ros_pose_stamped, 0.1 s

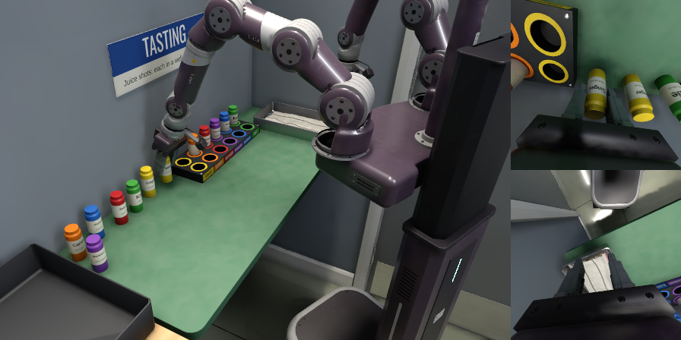R 361 -163 150, 0 0 -100, -17 98 0, 44. L 500 428 63, 31 15 -94, -42 91 1, 36. Base. Camera -466 854 706, 66 -52 -54, -61 -79 2
right_pose: {position: {x: 0.3611, y: -0.1626, z: 0.1498}, orientation: {x: 0.088, y: -0.996, z: 0.000, w: 0.001}}
right_gripper: {position: 0.0444}
left_pose: {position: {x: 0.5002, y: 0.4279, z: 0.0629}, orientation: {x: -0.209, y: 0.962, z: 0.041, w: 0.171}}
left_gripper: {position: 0.0362}
base: {forward: 0.0000, left: 0.0000, turn_left: 0.000}

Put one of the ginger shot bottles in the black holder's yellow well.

right_pose: {position: {x: 0.3610, y: -0.1627, z: 0.1498}, orientation: {x: 0.088, y: -0.996, z: 0.000, w: 0.000}}
left_pose: {position: {x: 0.5006, y: 0.4272, z: 0.0695}, orientation: {x: -0.209, y: 0.962, z: 0.042, w: 0.172}}
left_gripper: {position: 0.0318}
base: {forward: -0.0001, left: -0.0001, turn_left: 0.000}
